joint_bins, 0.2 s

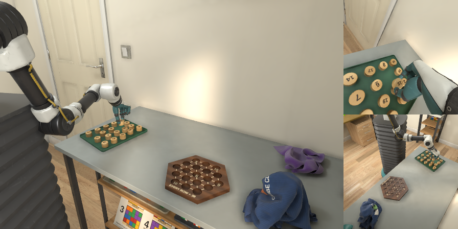R joints 16 0 83 -1 -61 2, 539 -233 849, 0 0 -100, 100 -3 0, 15, tips 15 26 124, 15 67 126, 7 44 64, -10 41 57, -21 40 52. Torso joints 448. Base. Camera -492 -715 1359, 90 18 -40, 19 -98 -1

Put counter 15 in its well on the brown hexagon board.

108 138 150 114 121 167 2 128 128 128 128 128 128 128 128 128 128 128 128 128 128 128 128 128 128 128
